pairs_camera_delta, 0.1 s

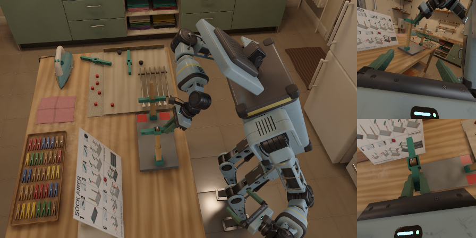R -50 43 1437, -65 56 50, -15 -75 64, 16. L 241 325 1309, -66 -57 49, 75 -49 44, 110. Base. Camera 1384, 2 -65 -76

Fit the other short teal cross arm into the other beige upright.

R: position x=+0 y=+7 z=+8 rotation rx=+0.0 ry=+0.0 rz=+0.1 grip=-16 | L: position x=+0 y=+0 z=+0 | base forward=+0 left=+0 turn_left=+0.0
